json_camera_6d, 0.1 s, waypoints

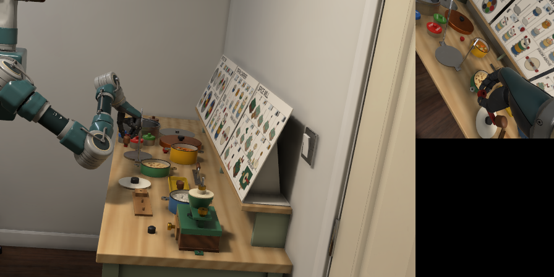R -301 -15 2008, -12 97 24, 82 -4 57, 14, tips 15 32 124, 24 61 125, 6 61 126, -10 41 56, -21 41 51. Camera 676, 13 -96 -25
{"arm": {"position": [-0.301, -0.015, 2.008], "rotation": [-0.562, -0.259, 0.785, 0.819, -0.041, 0.573], "gripper": 0.014, "thumb": [0.015, 0.032, 0.124], "index": [0.024, 0.061, 0.125], "middle": [0.006, 0.061, 0.126], "ring": [-0.010, 0.041, 0.056], "little": [-0.021, 0.041, 0.051]}}

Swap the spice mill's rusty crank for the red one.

{"arm": {"position": [-0.277, -0.029, 1.959], "rotation": [-0.568, -0.277, 0.775, 0.813, -0.045, 0.580], "gripper": 0.000, "thumb": [0.016, 0.044, 0.121], "index": [0.023, 0.055, 0.123], "middle": [0.006, 0.052, 0.122], "ring": [-0.010, 0.043, 0.056], "little": [-0.021, 0.042, 0.051]}}
